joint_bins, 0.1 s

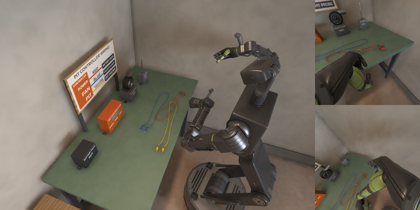R joints 27 94 27 140 -90 97 -46, 344 -319 1248, 63 46 -62, 43 -88 -22, 96, tips 15 -12 123, 21 106 124, 4 106 125, -13 107 122, -28 104 102. L joints 42 -2 -74 105 5 -84 95, 383 -194 898, 3 -50 -86, -100 -3 -1, 12, tips 17 -28 106, 17 -66 107, 6 -43 74, -10 -40 67, -22 -39 59. Torso joints 435. Base. Camera 47 882 1963, 38 -60 -70, -84 -54 1

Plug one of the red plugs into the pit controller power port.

128 128 128 128 128 128 128 255 128 128 128 128 128 128 128 128 128 128 128 128 128 128 128 128 128 128 128 128 128 128 32 128 128 128 128 128 128 128 128 128 128 128 128 128 128 128 128 149 124 124
